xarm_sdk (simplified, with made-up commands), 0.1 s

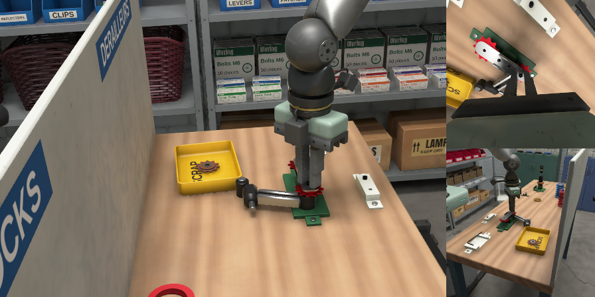R 520 38 62, 0 0 -100, -67 74 0, 14. Camera 662 826 529, 0 -89 -46, -100 4 -6
arm.set_servo_cartesian([520.0, 37.9, 62.1, -180.0, 0.2, -137.8])
arm.set_gripper_position(107)

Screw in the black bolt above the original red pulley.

arm.set_servo_cartesian([520.0, 38.0, 61.1, -180.0, 0.2, -110.8])
